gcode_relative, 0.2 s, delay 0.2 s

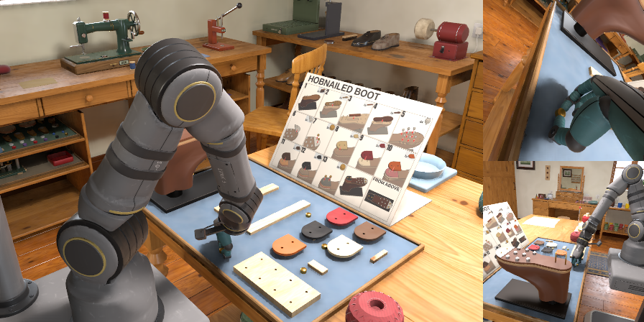R 343 85 5, 0 0 -100, 43 90 0, 3, tips 14 27 90, 15 49 91, 5 37 56. Base. Camera -140 -553 609, 58 69 -43, 76 -64 -1

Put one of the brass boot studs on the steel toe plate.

G91 G1 X5.0 Y4.7 Z22.0 A0.1 B0.0 C-0.2 S0.5
M100 (thumb) -0.4 -0.4 1.0
